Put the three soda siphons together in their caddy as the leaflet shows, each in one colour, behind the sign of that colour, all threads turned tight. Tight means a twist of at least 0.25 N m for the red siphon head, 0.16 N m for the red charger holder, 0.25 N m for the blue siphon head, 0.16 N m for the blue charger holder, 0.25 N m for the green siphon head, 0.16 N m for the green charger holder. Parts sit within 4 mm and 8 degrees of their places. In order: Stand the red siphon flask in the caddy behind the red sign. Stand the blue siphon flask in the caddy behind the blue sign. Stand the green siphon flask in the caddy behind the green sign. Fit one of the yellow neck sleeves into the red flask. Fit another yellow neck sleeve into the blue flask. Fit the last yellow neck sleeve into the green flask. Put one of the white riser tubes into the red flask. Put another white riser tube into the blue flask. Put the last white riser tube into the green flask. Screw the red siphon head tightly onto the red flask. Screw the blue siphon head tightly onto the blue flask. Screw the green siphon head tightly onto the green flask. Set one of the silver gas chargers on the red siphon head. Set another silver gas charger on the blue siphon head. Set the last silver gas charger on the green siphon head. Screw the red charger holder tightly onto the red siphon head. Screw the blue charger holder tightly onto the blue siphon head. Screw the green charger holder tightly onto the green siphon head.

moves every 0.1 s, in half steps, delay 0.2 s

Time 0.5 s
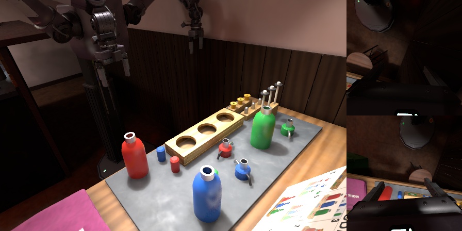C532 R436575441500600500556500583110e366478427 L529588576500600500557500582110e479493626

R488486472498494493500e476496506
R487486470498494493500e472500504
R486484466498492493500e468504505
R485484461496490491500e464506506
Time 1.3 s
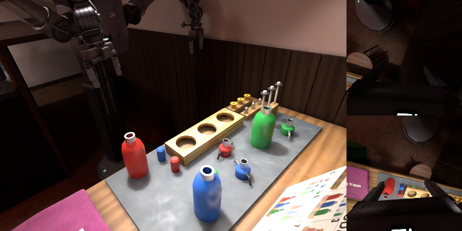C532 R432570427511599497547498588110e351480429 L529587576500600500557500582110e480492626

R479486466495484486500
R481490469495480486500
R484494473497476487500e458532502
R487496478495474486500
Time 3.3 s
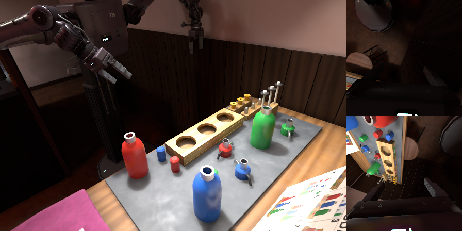C532 R447570428558578522427538557110e332527419 L529587575500600500557500582110e480492625

R536494548465444485500e553496478
R531494543462446487500e554486480 Le503500497
R527494540462446489500e555478485
R524494535462448489500e552476488
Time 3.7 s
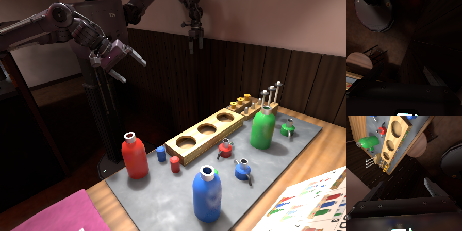C532 R457568440557578527418557508110e344527414 L529587575500600500557500582110e480492625

R520496528461452491500e547468491
R515496522461454492500e545462494
R510496517462456495500e542460498
R508498510464458495500e537462501
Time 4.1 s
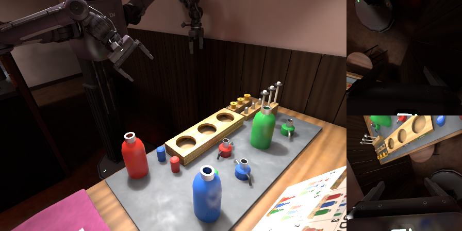C532 R463567447553581525430558459110e355522411 L529587575500600500557500582110e480493626

R507498504464460495500e534460504
R504498499466464498500e530460505
R501496496467468500500e525460506
R499496494469472501500e521462507
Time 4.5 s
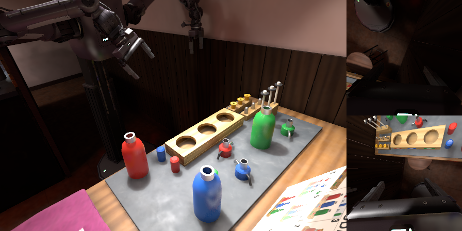C532 R466567450548586518452543424110e363513411 L529587576500600500557500582110e480492626

R498496489471474499500e516464510
R499496487475476500500e514464512
R497496487477480503500e514470510
R497496487479484503500e515476508
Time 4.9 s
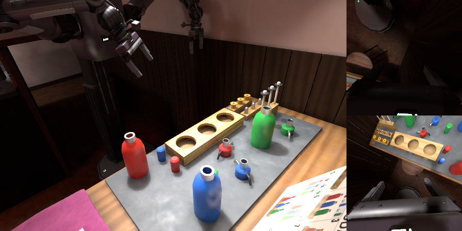C532 R466567448546589507472522407110e367504413 L529587576500600500557500582110e480493626

R497496489483486502500e510478509
R497496489485488501500e506482508
R496496491489492502500e505486505 L496498501
R495496495494496501500e505490503
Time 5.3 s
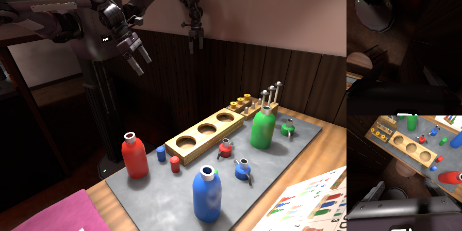C532 R466566445544590499485506401110e369498415 L529587576500600500557500582110e480493626

R497498497496498501500
R496498499498498500500
hold
hold
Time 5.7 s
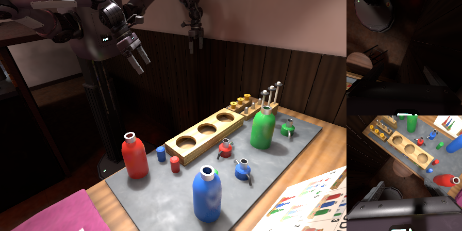C532 R466565444543590495489500401110e369496416 L529587576500600500557500582110e480492626

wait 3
R496498501
hold
hold
R496500499
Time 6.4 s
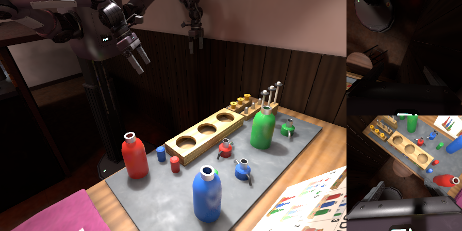C532 R466565444543590495490500401110e369496416 L529587576500600500557500582110e480493626

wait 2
B505494495
B513485487
B522475477
B529466470
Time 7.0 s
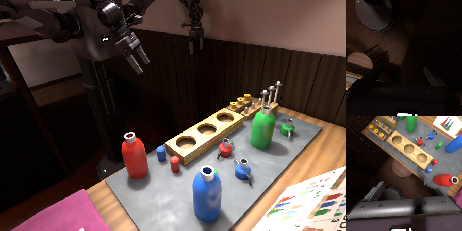C532 R465565442543590494489499401110e368496415 L530588573500600499558501582110e480493624

B534458464
B537454461
B537454460
B536456461
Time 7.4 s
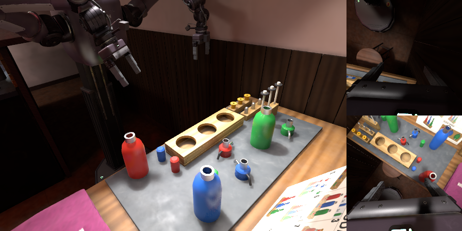C532 R457566412542590491479500402110e358496398 L534588536500600500566500575110e489492596

B532460465
B527467471
B520476478
B512486486
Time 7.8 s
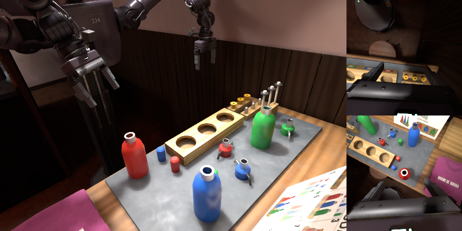C532 R442566381541590486468500405110e343496377 L533587495500600500574500568110e496493559

hold
hold
hold
hold
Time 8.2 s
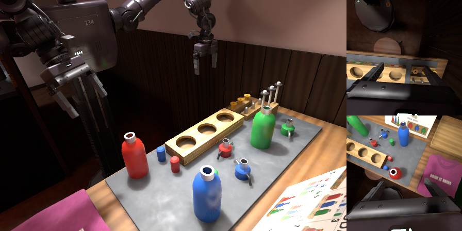C532 R437566371541590485464501407110e336496370 L532587482500600501576500565110e497493545

hold
hold
R495500497
hold
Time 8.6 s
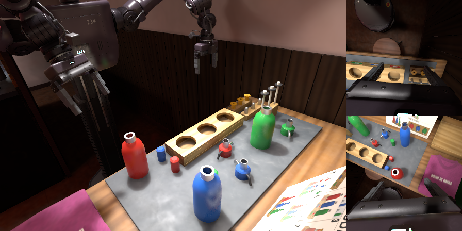C532 R438565373541590484464500407110e337496371 L533588484500600500576500565110e497493545

hold
hold
hold
hold
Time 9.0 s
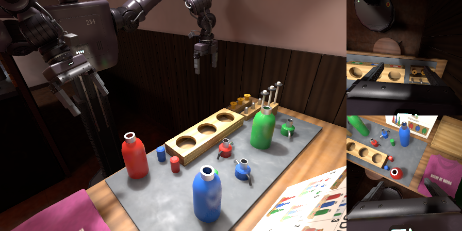C532 R438565373541590484465500407110e337496370 L533587484500600500576500565110e497493545

L498502501498502500500
L495504505496506501500
L494506507496508501500
L494510507494510501500
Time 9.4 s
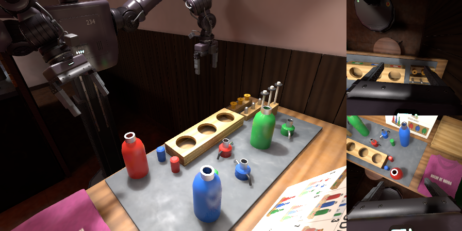C532 R438565372541590485464500407110e337496370 L533588484500600499577501564110e497493546

L493516504492512500500e503526515
L489518502491514502500e503534521
L486522499489518502500e501534521
L483526492487522501500e501536521
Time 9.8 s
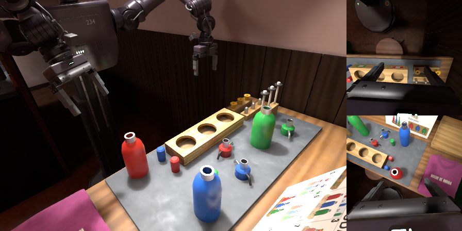C532 R438565373541590484465500407110e337496370 L532591485498600494582505557110e497497550

L477528486485526501500e501544521
L470530478484528500500e502550519
L467532467484532500500e506556516
L461532456482538500500e513568507
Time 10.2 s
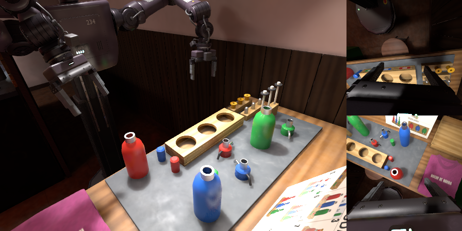C532 R438565373541590485465500407110e337496370 L528598482495599484591511540110e496505555

L454532445480542497500e512570501
L446528433479546495500e514568491
L438524423477550494500
L433516414475554492500e521570474
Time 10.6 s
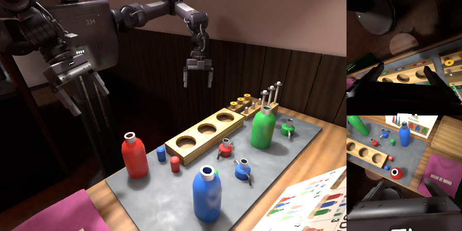C532 R438566373541590484465500407110e337496370 L519605471490596472599514509110e498518557

L426510408474558488500e524566463
L422502405475562484500e526556453
L416496405476564482500e529548441
L412488406475566477500e529538433
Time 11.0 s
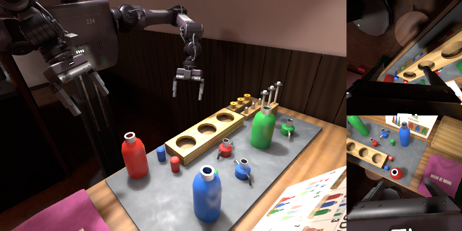C532 R438565373541590484465500407110e337496370 L504609451482590461594504465110e502532552

L410484412474568473500e528526429
L408480420476570472500e528518420
L412478431477570470500e526502420
L413480442477570466500e522490417
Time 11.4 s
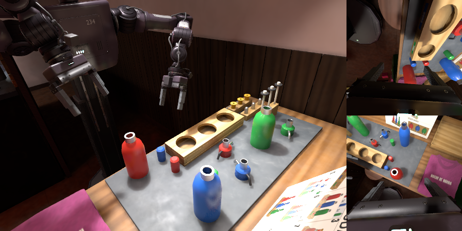C532 R438565373541590484464500407110e337496370 L485607431476586455562478424110e508540538

L419482453480568462500e519482414
L428484464481566460500e514476419
L436488474483566459500e509462420
L447492483485564459500e504454425
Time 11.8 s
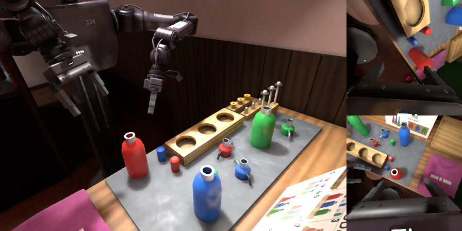C532 R438565372541590484464500407110e337496370 L467603418475586455506455411110e514539519

L459494490488560458500e500454432
L470498497490556458500e497448437
L482502500492552459500e491444442
L493502502495546460500e488448448
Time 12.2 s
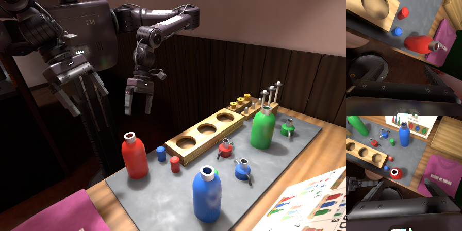C532 R438565372541590484464500407110e337496370 L456601414482588457450454427110e515530503

L499502506497542462500e486450455
L506504508498538465500e484446463
L513502507497534468500e482452471
L513500507499530471500e485458478
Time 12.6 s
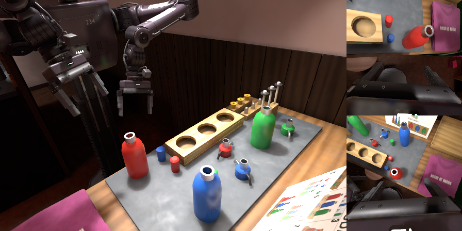C532 R437565372541590484464500407110e337496370 L455602415494591458416473452110e512517491

L515500508500524475500e484466480
L515500506501520480500e487472485
L513498505500516484500e487478486
L509498504501510488500e490482489
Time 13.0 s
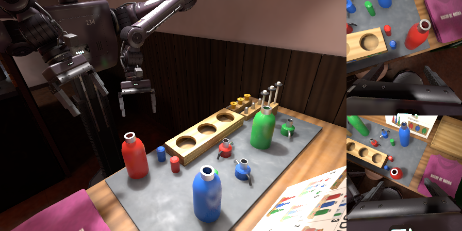C532 R437565372541590485464500407110e337496370 L458603416505590458404492472110e509507486

L505500503500506492500
hold
hold
L499498504
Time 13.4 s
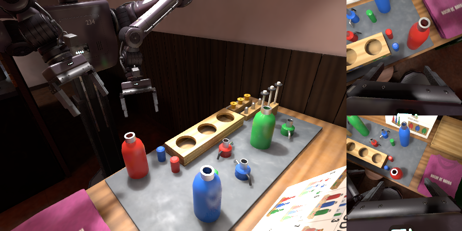C532 R437565372541590485464500407110e337496370 L460603416509590457402500480110e507503484

hold
R500498498 L499498498502500500496
R507498481 L497494487510500502500
R513500462 L494488472516500504500
R519512439 L489482444519500505500
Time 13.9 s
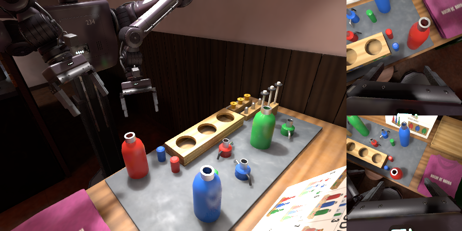C532 R438565372541590484464500407110e337496370 L460603416509590458402500479110e507503483

R519524422 L486474422522500503500
R515530415 L482472413522500503500
R510532416499500498500e514514491 L482474413519500505500
R503534418e514514491 L484482420519500505500
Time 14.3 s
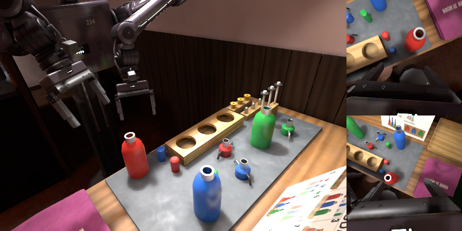C532 R442568359540590485465500406110e339498369 L459599404506596472402500479110e500501472

R499534419e514516491 L488490431517500504500
R497536421 L493506453516500504500
R492536422 L496514474512500503500
R487534427 L500508492
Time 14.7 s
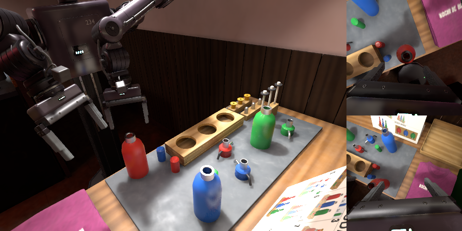C532 R443576340541590485465500406110e342502367 L455595385502599487402500480106e487501457

R485530437499500498500
R485522451
R485516470
R491508487
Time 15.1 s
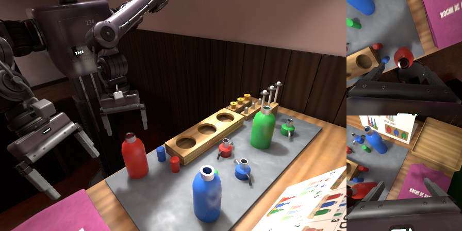C532 R441585322542590485465500406110e345506365 L455598382501600493402499480106e482503452

hold
R501496502
hold
hold
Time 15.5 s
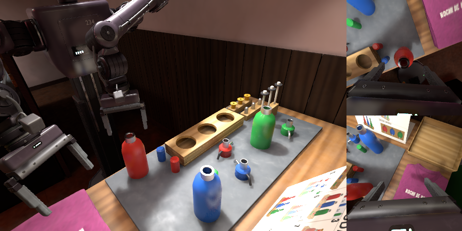C532 R439587318542589484465500406110e345507365 L454597382501600492402500480106e482503452

hold
R501496506
R502496507 L501498504
hold
hold
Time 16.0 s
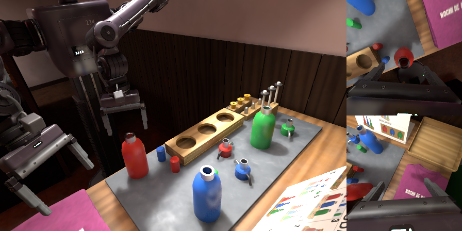C532 R439587318542589484465500406110e345507365 L455597382501600492402500480106e482503452

L501500504
hold
L499512504
L500528502
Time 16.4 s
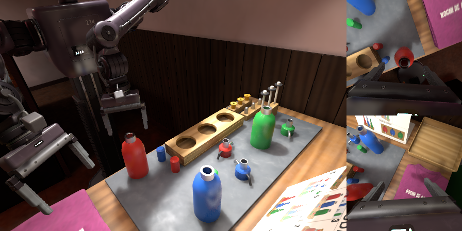C532 R439587318542589484465500406110e345507365 L455597382501600492402500480106e482503452

L502544500
L502554499
L502556499500500498500
L500556500
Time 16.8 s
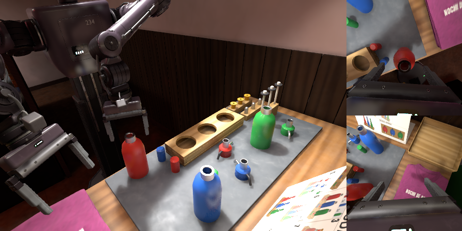C532 R439587318542589484465500406110e345507365 L455605381501600493402500480106e482507451

L500550500500500500500
L500542502
L501526502
L501508502
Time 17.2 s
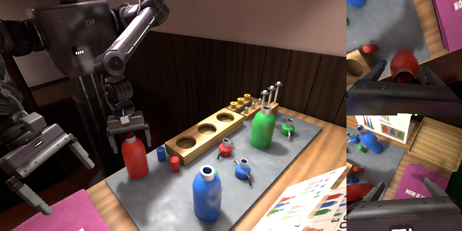C532 R439587318542589484465500406110e345507365 L455617381502600493402500480106e481514448

hold
L499498504500500500464
hold
hold
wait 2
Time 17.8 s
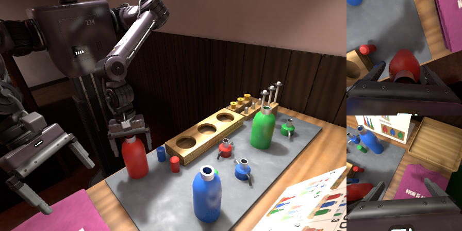C532 R439587318542589484465500406110e345507365 L455620381502600493402500480106e480516447

hold
hold
hold
L501496502
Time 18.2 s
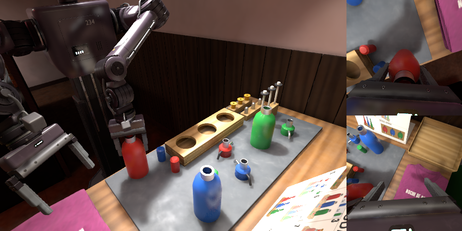C532 R439587318542589484465500406110e345507365 L455620380502600493402500480080e480516447

L503480505
L505454505e502472507
L514428512e510454517
L529410524e523448530
L551414537e538448546
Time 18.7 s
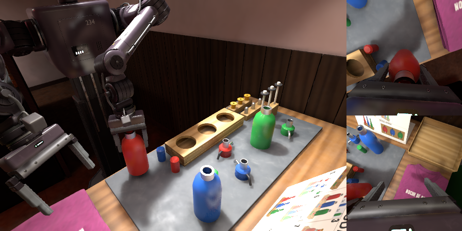C532 R439587318542589484465500406110e345507365 L456613381502600494402500480080e481513448

L566430549e544458554
L577448556e549470561
L583462557e546474565
L586474560e544480566
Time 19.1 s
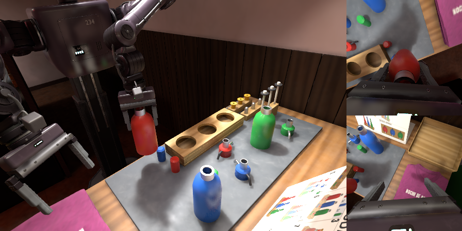C532 R439587318542589484465500406110e345507365 L468597389502600493402500480080e489502459

L588480563e539486567
L588486563e536494564
L588492563e532498563
L588496563e527500560
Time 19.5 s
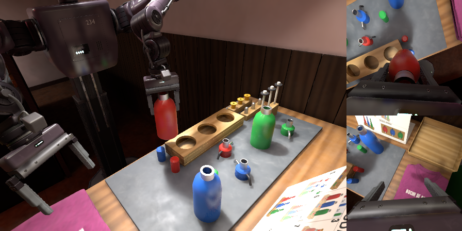C532 R439587318542589484465500406110e345507365 L488592402501600493402500480080e500497475

L588500563e523504559
L588502561e522512555
L588504561e524526553
L588506563e520524552
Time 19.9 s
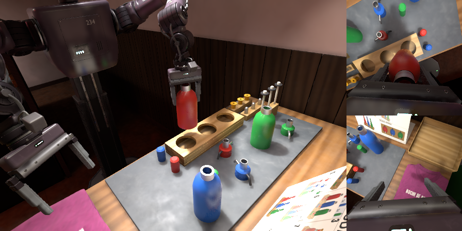C532 R439587318542589484465500406110e345507365 L507592416501600493402500480080e506497490

L586510562e515522547
L586510560e513526540
L586512560
L582516559
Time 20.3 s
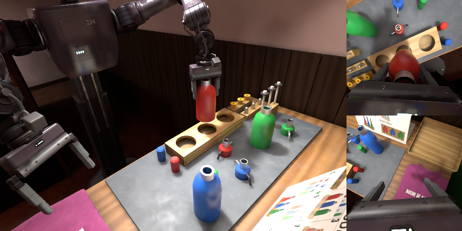C532 R439587318542589484465500406110e345507365 L527595429501600493402500480080e511502503

L579520556e508528518
L563522544e508532510
L541522533e506524501
L520514517e503512497
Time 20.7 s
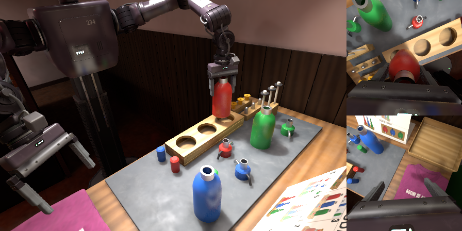C532 R439587318542589484465500406110e345507365 L546600442501600493402500480080e513508511

Le500500490
hold
L496494499
hold
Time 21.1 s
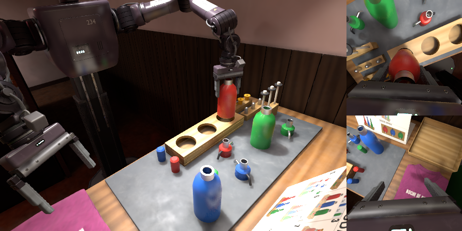C532 R440587318542589484465500406110e345507365 L550603445501600493402500480080e514511512

L497498503
L495502503
L493508502
L495510503
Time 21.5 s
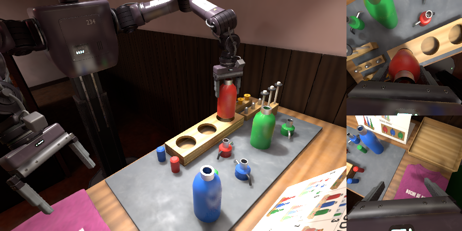C532 R440587318542589484465500406110e345507365 L550603445502600493402500480080e514511512

L498516501e504522493
L498522501
L497530503
L498534501
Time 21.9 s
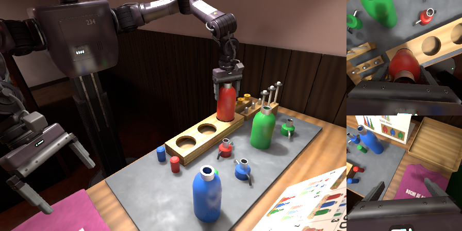C532 R439587318542589484465500406110e345507365 L550608445502600493402500480080e514513512

L496530501
L496518501
L498510501498500500500
L498504501
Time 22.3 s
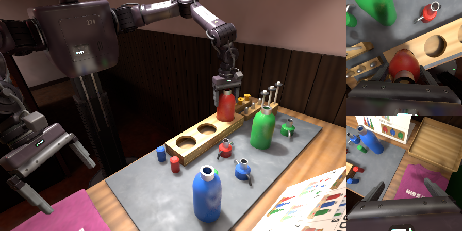C532 R440587318542589484465500406110e345507365 L550615445501600493402500480080e515517511

L498498501
hold
hold
hold
L498500501500500500527
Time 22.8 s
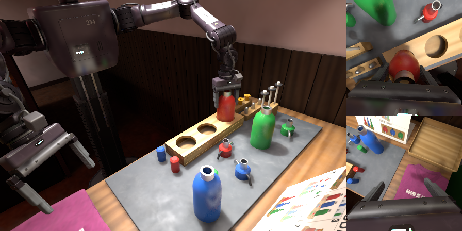C532 R439587318542589484465500406110e345507365 L550617445502600493402500480080e515518510

hold
hold
hold
hold
hold
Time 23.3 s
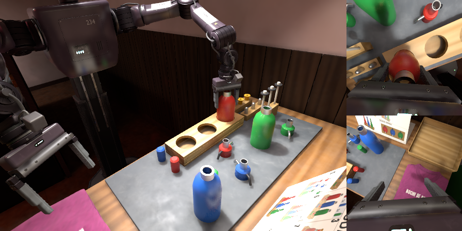C532 R439587318542589484465500406110e345507365 L550617445502600493402500480081e515518510

hold
L497480503
L497454505
L497428505
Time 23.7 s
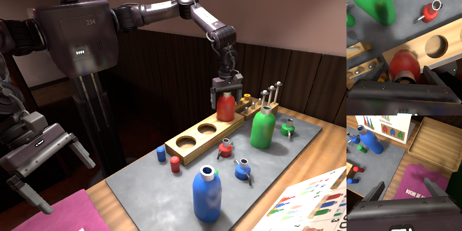C532 R439587318542589484465500406110e345507365 L550617445501600493402500480107e515518510

L496412507
L492418498496498499500
L487438485488498497500
L477462457482498498500
